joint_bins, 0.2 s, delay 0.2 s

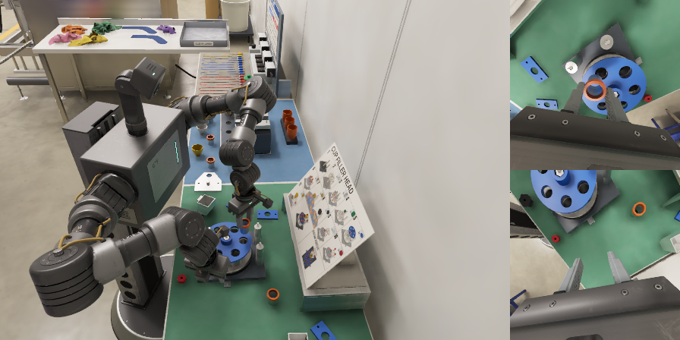R joints 136 55 -124 129 -63 27 -102, 409 -297 1018, 1 26 -97, 100 -4 0, 46. L joints 120 -6 -107 102 -64 25 -8, 426 -41 976, 0 1 -100, -46 -89 -1, 38. Torso joints 673. Base. Camera 648 -809 1869, -19 75 -64, 96 27 3

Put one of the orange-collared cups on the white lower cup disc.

128 129 128 128 128 128 127 107 126 127 128 126 128 129 128 66 128 128 128 128
